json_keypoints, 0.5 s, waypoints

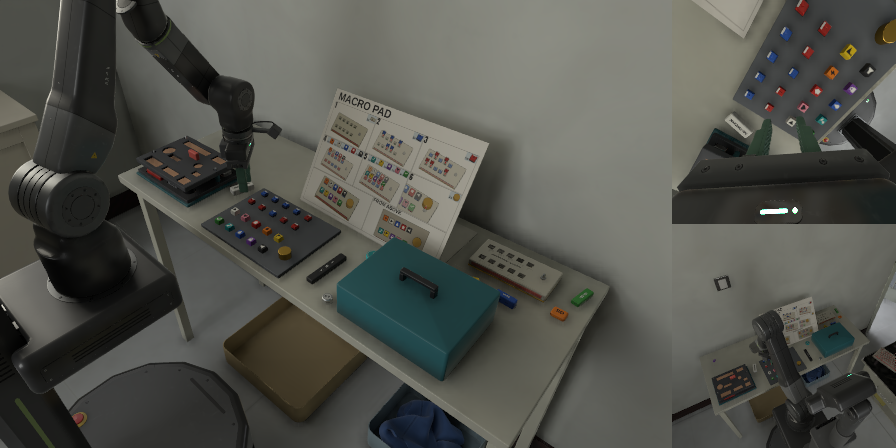R 459 21 96, 0 1 -100, -75 -66 0, 34. Base. Camera -122 -830 759, 57 54 -62, 68 -73 -1
{"arm": {"points": [459.3, 19.5, 215.7, 479.4, 38.7, 95.8, 438.7, 2.5, 95.6]}, "base": [0.0, 0.0, 0.000]}

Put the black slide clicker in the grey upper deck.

{"arm": {"points": [446.4, -175.9, 194.7, 454.6, -149.5, 74.8, 438.5, -201.5, 74.6]}}
